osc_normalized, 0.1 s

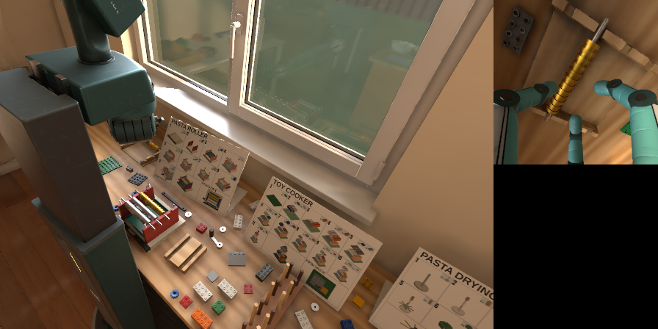R 422 462 78, 0 0 -100, -100 7 0, 55, tips 0 -36 152, 31 18 153, -31 18 152. Base. Camera -259 -566 918, 66 39 -64, 58 -81 10

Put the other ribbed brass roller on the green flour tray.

[-0.001, 0.000, -0.061, 0.009, -0.009, 0.015, 0.25, 0.000, 0.000, 0.000, 0.000, 0.000, 0.000, 0.000, 0.000, 0.000, 0.000, 0.000, 0.000]
